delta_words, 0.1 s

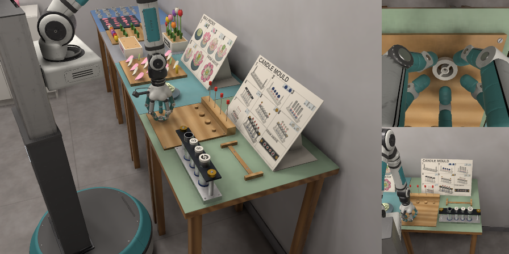R -134 768 1225, 0 100 0, 55 0 83, 42, tips 0 -29 147, 28 -9 147, 17 24 147, -17 23 147, -29 -9 147. Camera 799, 0 56 83, 100 0 0

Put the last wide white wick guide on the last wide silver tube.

R down 2 open 1t500501500i499500500m499500500r501500500l502500500
